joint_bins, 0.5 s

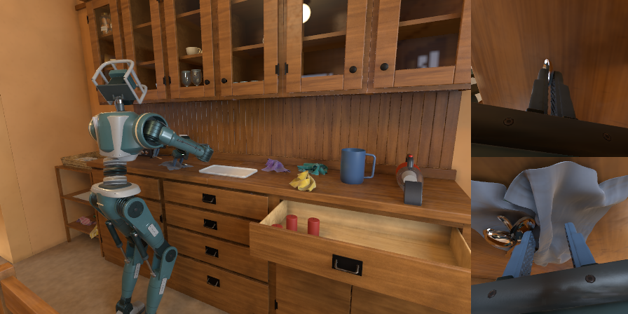R joints 58 23 -71 100 -112 67 169, 443 56 208, 10 55 -83, -99 17 -1, 40. L joints 84 41 -92 59 94 -107 -83, 496 359 232, -42 5 -91, 89 -18 -42, 6. Torso joints 436. Base. Camera -770 -1289 599, 80 56 -20, 57 -82 -3

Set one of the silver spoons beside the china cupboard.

129 128 128 129 129 129 128 93 136 85 66 59 170 103 105 0 128 128 128 128
